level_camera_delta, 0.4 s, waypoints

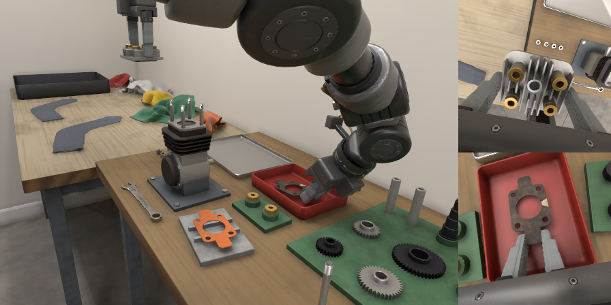R 180 318 576, -30 82 49, 86 0 52, 21. L -208 64 806, 0 100 1, 55 1 -84, 86. Base. Camera 339, 1 37 93, 100 -3 0

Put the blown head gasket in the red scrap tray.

R501500500500500500520 L500499500500500500490 B500500500
